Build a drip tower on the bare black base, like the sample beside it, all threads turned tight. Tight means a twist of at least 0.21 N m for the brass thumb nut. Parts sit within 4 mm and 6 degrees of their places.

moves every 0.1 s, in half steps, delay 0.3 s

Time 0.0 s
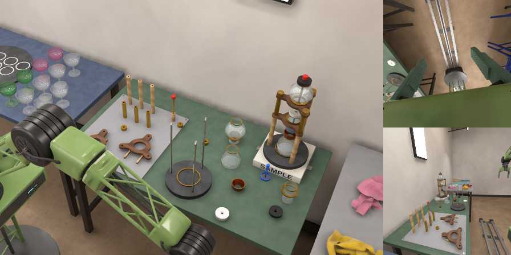C544 R511797388500600500456500410104e416698444

hold
R490498506
R472494515
R449488529500502500500
R429488542
R417486550500502500500
R411484552500502500500
R411484552
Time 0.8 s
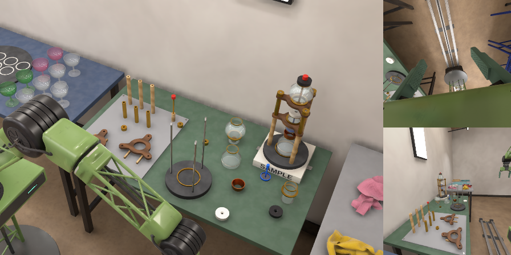C544 R503796393500600500455500411104e412692447

R411484552500502502500
R409484554500504502500
R411484554
R411482552502502500500
R411484552502502500500
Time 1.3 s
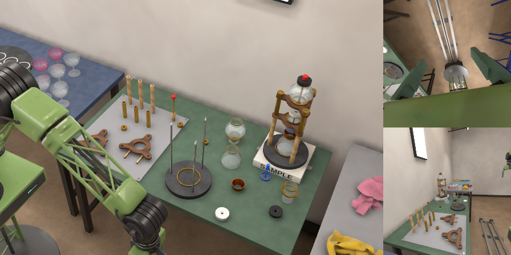C544 R479792407500600499453499412104e393676458

R409484552
R411484552500502502500
R413484550500504502500
R415486550
R427488542
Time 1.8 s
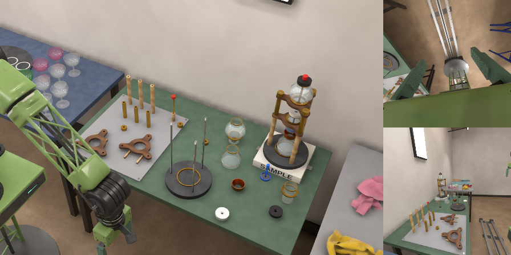C544 R455788421501600500451500413104e373662470

R449490531
R472496517
R488498506
hold
hold
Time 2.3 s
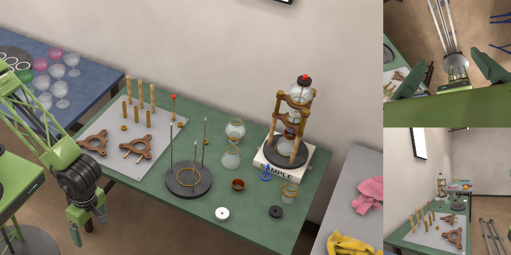C544 R436785432500600499450500413104e356655480

R500500500500502500500
B500500503
B500500512
B500500525
B500500537
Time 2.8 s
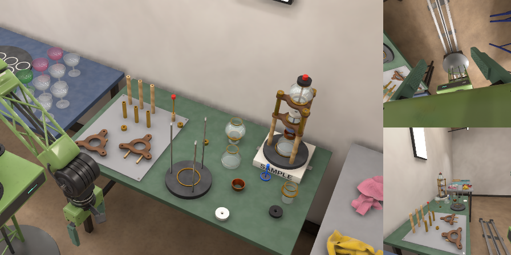C544 R435785432500600500449500414104e355654481

B500500547
B500500557
B500500565
B500500571
B500500575
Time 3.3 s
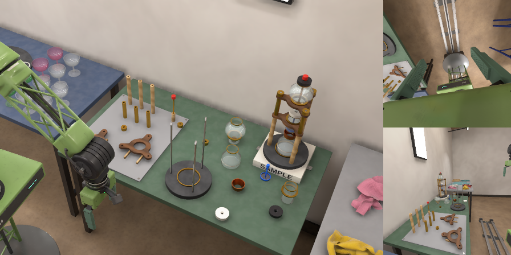C544 R444785450500600500460500408104e358654487

B500500577
B500500578
B500500576
B500500571
R500500500 B500500565
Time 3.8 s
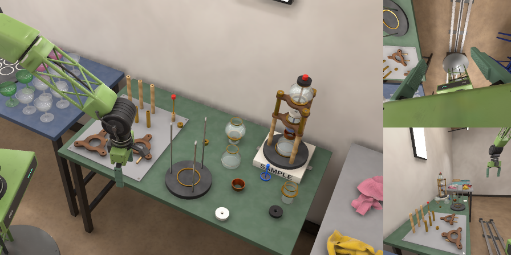C544 R457785497500600499490499401104e363654508

B500500558
B500500549
B500500538
B500500526
B500500514
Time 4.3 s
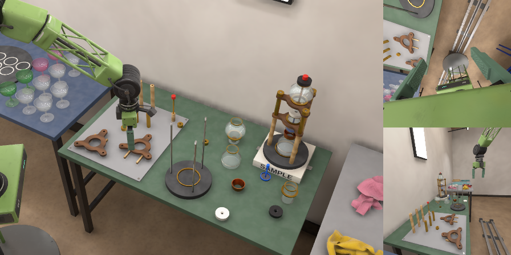C544 R456785535500600499513499401104e363654523

hold
hold
hold
hold
hold
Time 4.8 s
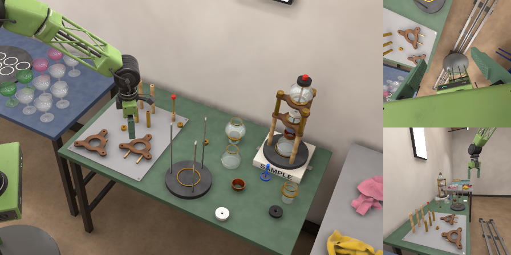C544 R455785543500600500518500402104e362654526

R500510500e500510500
R500522500e500522500
R500528500e500528500
R500520500e498522500
hold
hold
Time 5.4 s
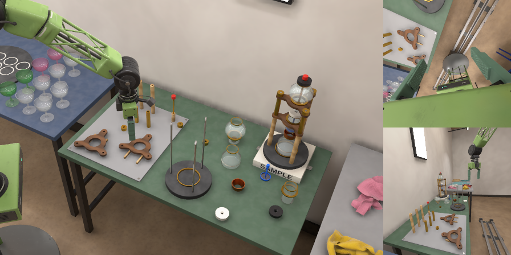C544 R455787543500600500518500402104e362656526

hold
hold
hold
R504484502500500500474
R514470506500498500500
R534478517500496500500
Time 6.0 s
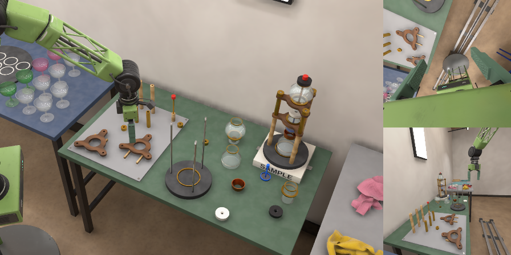C544 R455790543500600500518500402104e362659526

R555500527500494500500
R577522538500492500500
R589530542500490500500
R597534547500488500500
R597534547500488500500
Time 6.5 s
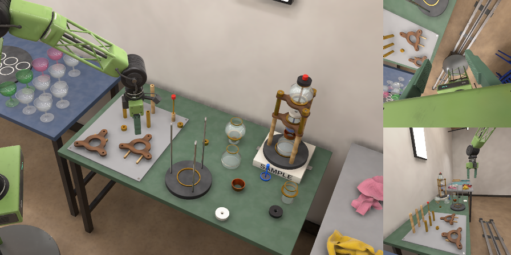C544 R462786546500600500521500402078e366661528

R597532547500488498500
R597534547500488498500
R595534546502490500500
R597534547502490500500
R597534547500488498500
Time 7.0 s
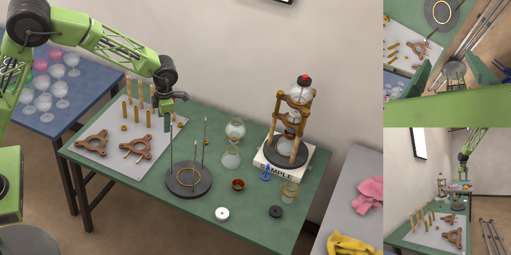C544 R487794558500600499531499405078e391672536

R595532548500488498500
R595532548500488498500
R597534547500488498500
R597534547500490498500
R595534544502490500500
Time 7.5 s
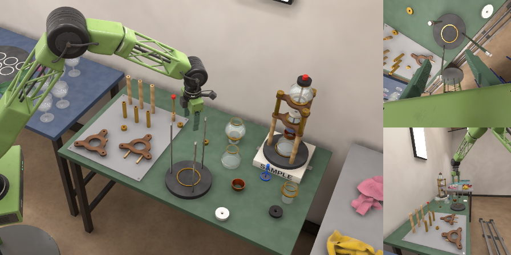C544 R513803571499600500541500409078e414687544

R595536544502488500500
R595540544500488498500
R587550544500490498500
R579564540500490498500
R563582530500490498500
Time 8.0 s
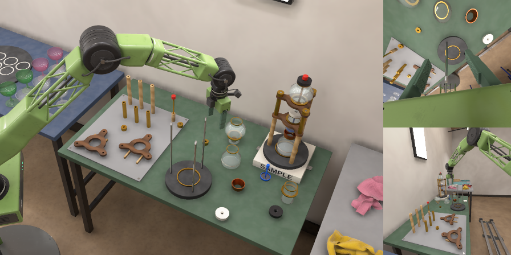C544 R539812583499600500551501414078e435709553

R547596523500492498500
R528602513502494500500
R516608506502496500500
R504608500500496498500
R500602500
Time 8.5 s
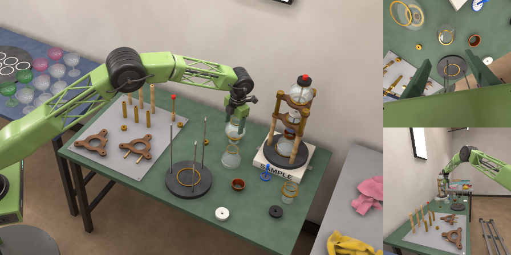C544 R558831593500600499558500419078e453734560

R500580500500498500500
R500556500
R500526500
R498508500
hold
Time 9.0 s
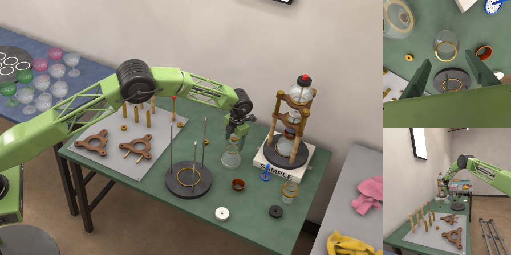C544 R560858594500600500561500421078e460747563

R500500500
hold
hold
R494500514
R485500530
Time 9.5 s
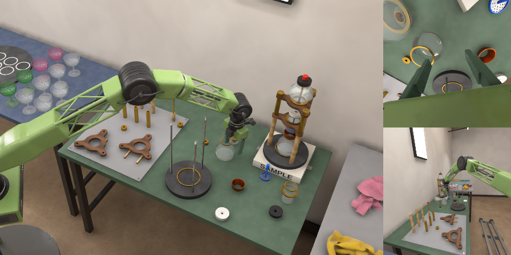C544 R560862594500600500561500421078e460748563

R477500543
R475500547
R479498543
R485498532
R492500518
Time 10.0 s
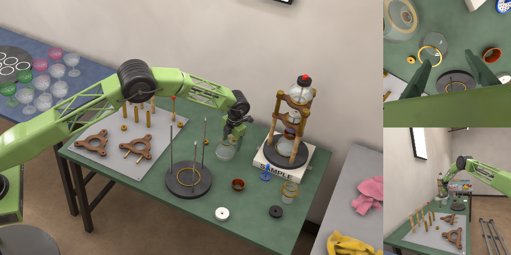C544 R557862599500600500561500421078e459748566

hold
hold
hold
hold
R498518502
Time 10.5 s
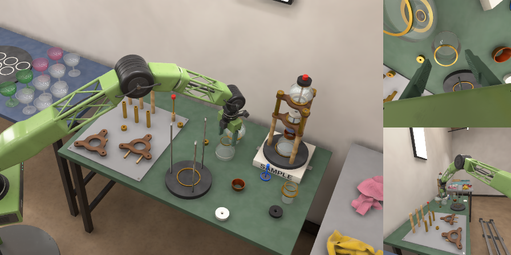C544 R553862606500600500561500421078e457747570

R496534504500498498492
R498540504
R500528502500500500500
R500516500
R500506500
hold
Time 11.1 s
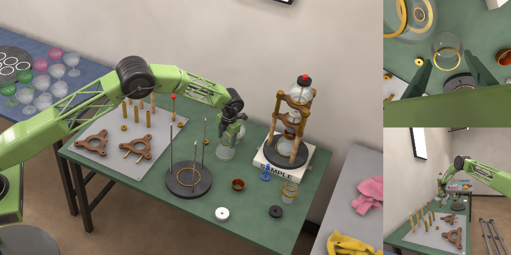C544 R553868607500600500562500421070e458750571

R500500500500500500479
hold
hold
hold
hold
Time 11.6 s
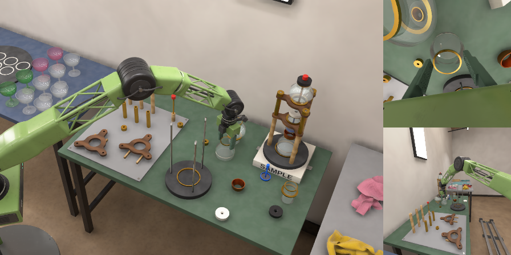C544 R553870607500600500561500421070e458750572

hold
R500500500500500500493
R500500500500500500504
hold
hold
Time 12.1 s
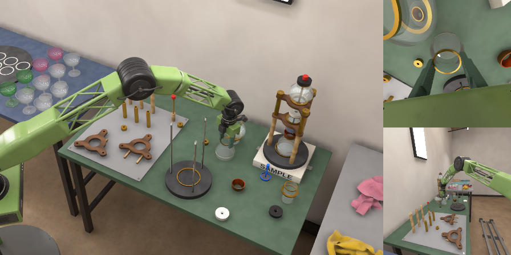C544 R553869607500600500562500421055e458750571

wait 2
R500480500
R500460496
R503440476
R507436452
R510438426
R510444408
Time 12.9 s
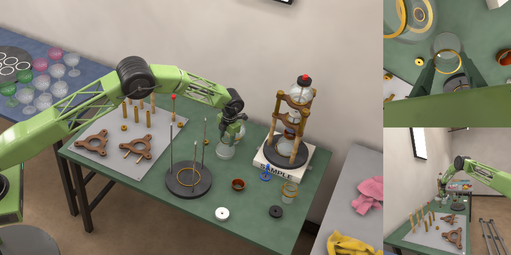C544 R553865606500600500562500421055e457748571

R511448398
R509446398
R503444402
R492442406
R468434419
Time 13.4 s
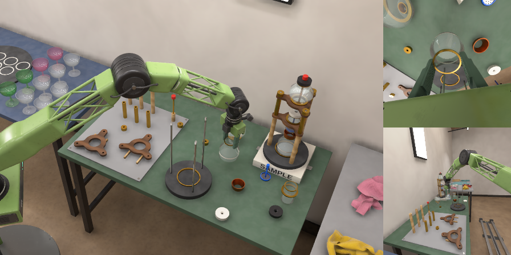C544 R555850586500600500562500421055e455736558

R446430439
R423430464
R410438488
R400444503
R398450511
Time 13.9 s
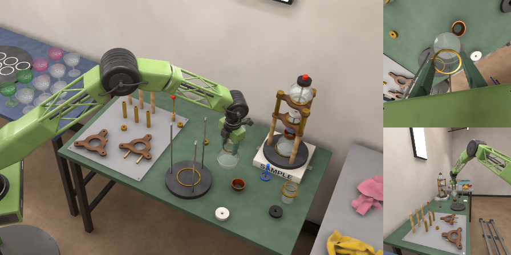C544 R549833564500600500561500421055e447720543

R400466513
R404488512
R422526510
R446564509
R474596505
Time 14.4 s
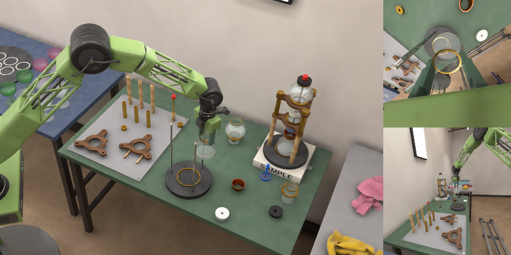C544 R521819564501600500562500421055e423694542

R490608502
R498610500
R498604500
R500580500
R500556500
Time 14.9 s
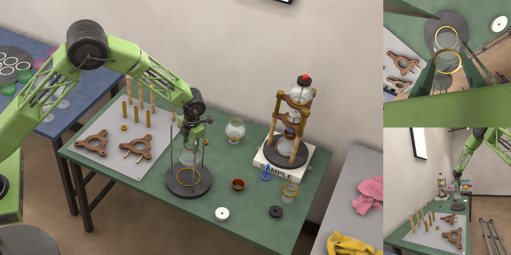C544 R511838565500600500562500421055e426698545

R500528500
hold
hold
hold
hold
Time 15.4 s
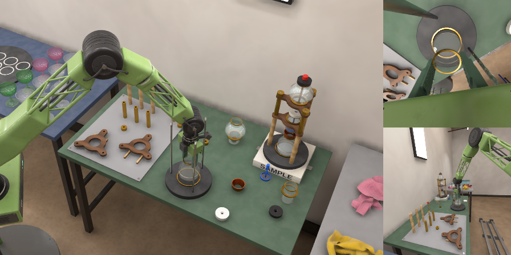C544 R511857565500600500562500421055e436708547

R500512500
R500524502
R500528502
R498520500
R500518500
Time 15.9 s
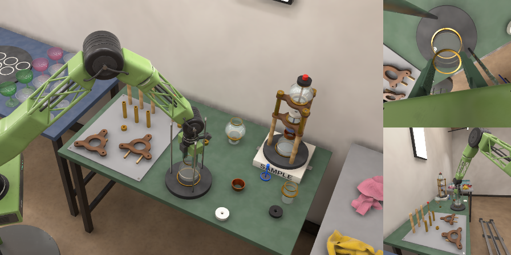C544 R511859565500600500562500421055e436708547

R500516500
hold
hold
R500504500500500500514
hold
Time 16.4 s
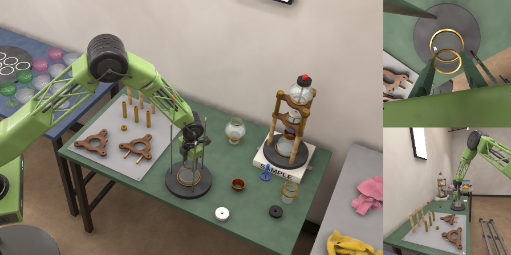C544 R511864565500600500562500421055e439711548

hold
hold
hold
hold
R500480500
R500456500
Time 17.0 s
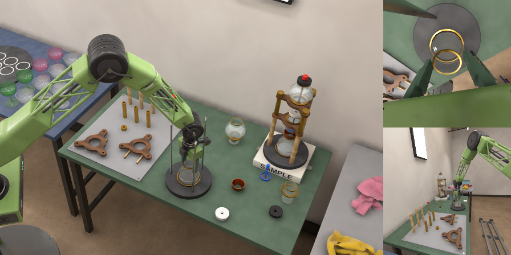C544 R511864565500600500562500421069e439712548

R498430500
R500416500500500500513
R500402500
R500394500
R502392498
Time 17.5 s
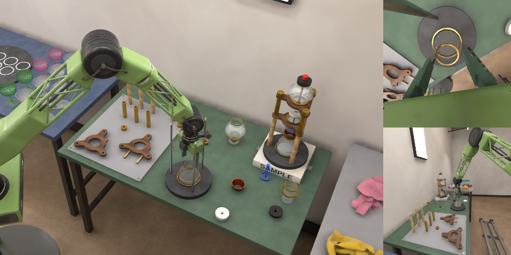C544 R510854565500600500562500421069e435707547

R510396494
R530412483
R553430469
R573462458
R585488452
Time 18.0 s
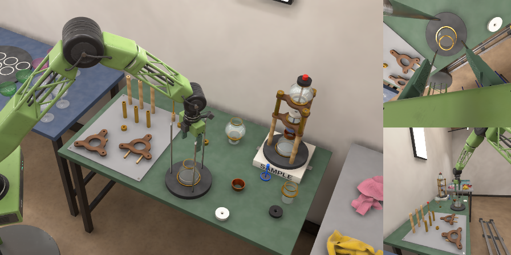C544 R512826564501600500562500421082e422694543

R593520456
R589542464
R579568480
R564584496
R556594507
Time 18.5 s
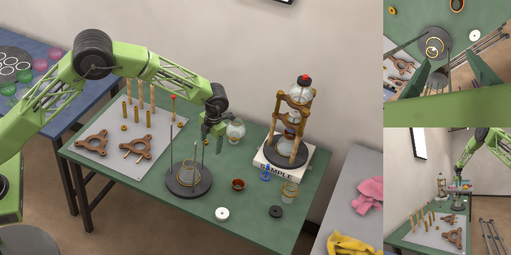C544 R535822553500600500562500421082e435704536

R550596509
R546598511
R546596513
R548596513
R546596511
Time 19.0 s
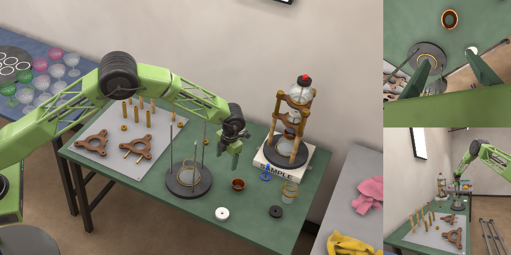C544 R549844553500600500562500421082e449721538

R544594511
R542588511
R534570509
R524548505
R512522502
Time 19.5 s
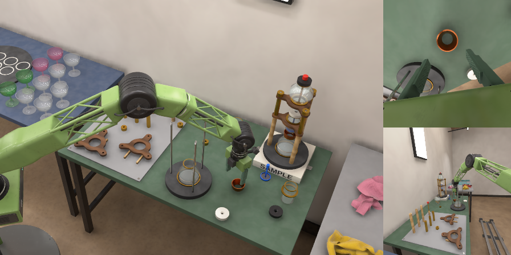C544 R563872556500600500562500421082e465748541

hold
hold
hold
hold
R498518504500502500500
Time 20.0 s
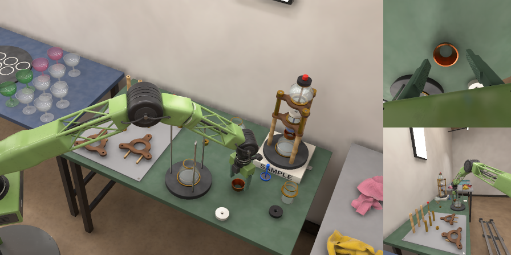C544 R566878557500600500562500421082e468755542

R498534506500502502492
R498540504
R500528500
R500514500
hold
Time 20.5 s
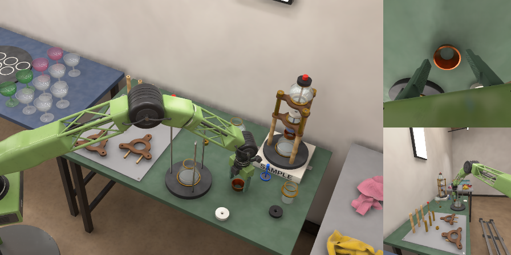C544 R565883558499600500561500421077e469757542

hold
R500500500500500500480
hold
hold
hold
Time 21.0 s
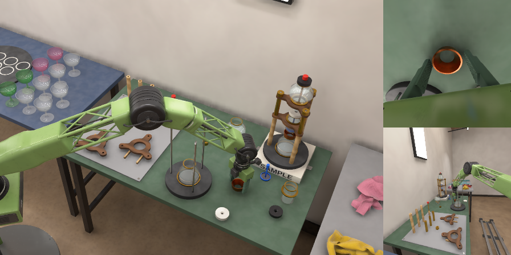C544 R565886558499600500561500421074e470760542

hold
hold
R500500500500500500495
hold
hold
R500482500
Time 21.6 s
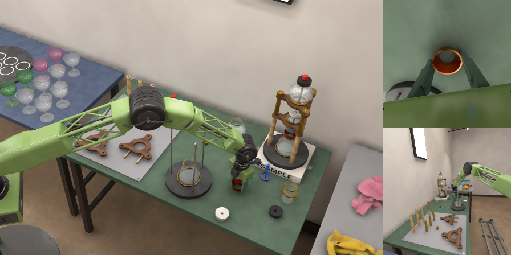C544 R565886558499600500561500421058e470760542

R500460500
R500432500
R500416500
R500400500
R500396500
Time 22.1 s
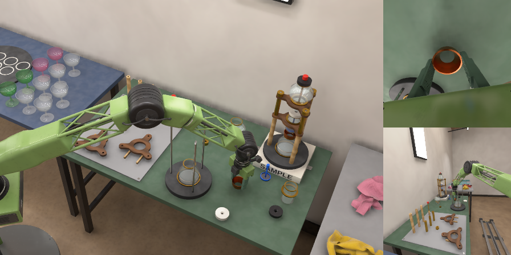C544 R565878558499600500561500421058e468755542

R500394500
R498394500
R492396502
R482398504
R458408505
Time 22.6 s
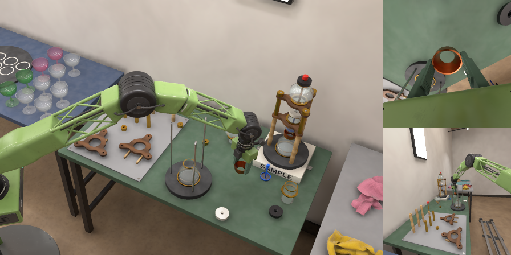C544 R565853558500600500561500421058e463743541

R434424508
R416444512
R404464514
R398476513
R396480513
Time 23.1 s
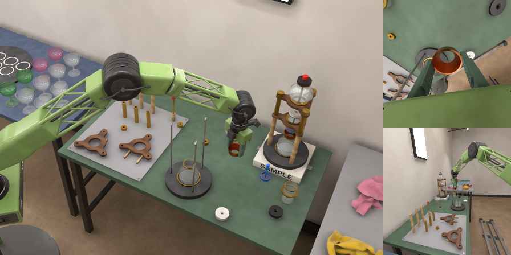C544 R554829559500600500561500421058e451725541

R396482513
R398484513
R406498514
R420520512
R444554509
